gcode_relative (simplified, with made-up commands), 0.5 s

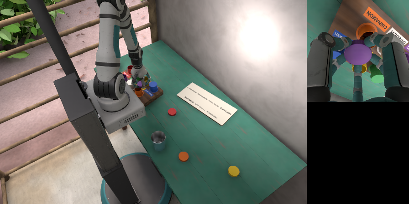R 310 257 131, 1 -1 -100, 16 99 -1, 49, tips 0 -32 146, 31 -10 146, 20 27 146, -19 26 147, -31 -9 146. Base. Camera -66 -694 1123, 28 59 -76, 86 -51 -9

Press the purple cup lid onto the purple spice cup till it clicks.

G91 G1 X-36.1 Y115.9 Z-0.1 A0.0 B0.0 C0.0 S34.5
